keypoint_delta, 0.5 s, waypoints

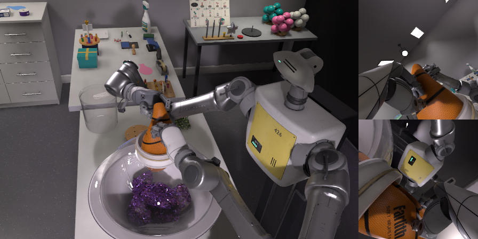R -38 666 851, 29 1 -96, 96 0 29, 15, tips 17 37 132, 24 67 134, 7 69 134, -11 72 132. L -18 686 772, -41 64 66, 34 77 -54, 8, tips 16 -38 135, 24 -61 135, 6 -63 136, -12 -64 131. Base. Camera 1204, 3 62 78, 100 -5 0

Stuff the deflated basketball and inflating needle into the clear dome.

R502534495514499504486499496t504534485i498479492m500488497r500492498 L486526530525534463516537476t500500500i501497501m500501499r500500500 B500500500
